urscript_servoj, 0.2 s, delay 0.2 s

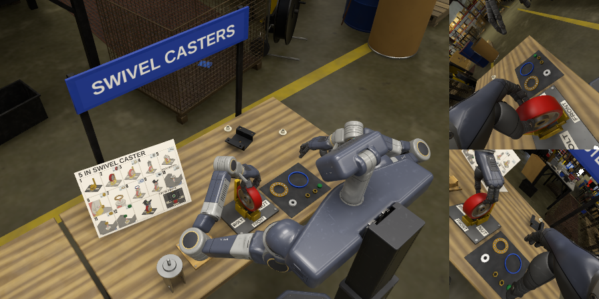R joints 86 81 -58 137 87 -88 33, 338 -236 263, 0 0 -100, 97 26 0, 96, tips 15 -12 123, 21 106 124, 4 106 125, -13 107 122, -28 104 102. L joints 29 71 -72 90 91 -76 -34, 452 6 173, 0 0 -100, 0 100 0, 32, tips 16 -23 124, 24 -69 125, 7 -70 125, -10 -42 56, -22 -42 51. Torso joints 571. Base. Camera -302 730 1472, 55 -43 -72, -63 -78 -1
servoj([1.4947, 1.4133, -1.0048, 2.3896, 1.5137, -1.5344, 0.5785]) # right
rq_move(0) # right
set_thumb([0.015, -0.012, 0.123]) # right
set_index([0.021, 0.106, 0.124]) # right
set_middle([0.004, 0.106, 0.125]) # right
set_ring([-0.013, 0.107, 0.122]) # right
set_little([-0.028, 0.104, 0.102]) # right
servoj([0.5136, 1.2329, -1.2569, 1.5794, 1.5837, -1.3300, -0.5988]) # left
rq_move(170) # left
set_thumb([0.016, -0.023, 0.124]) # left
set_index([0.024, -0.069, 0.125]) # left
set_middle([0.007, -0.070, 0.125]) # left
set_ring([-0.010, -0.042, 0.056]) # left
set_little([-0.022, -0.042, 0.051]) # left
set_torso([0.571])
set_base([0.000, 0.000, 0.0000])

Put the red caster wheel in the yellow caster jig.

servoj([1.4962, 1.4125, -1.0046, 2.3912, 1.5138, -1.5343, 0.5783]) # right
servoj([0.5185, 1.1815, -1.2919, 1.5638, 1.5384, -1.3026, -0.6446]) # left
rq_move(210) # left
set_thumb([0.018, -0.055, 0.112]) # left
set_index([0.022, -0.052, 0.120]) # left
set_middle([0.006, -0.052, 0.118]) # left
set_ring([-0.011, -0.042, 0.056]) # left
set_base([0.000, 0.000, 0.0003])
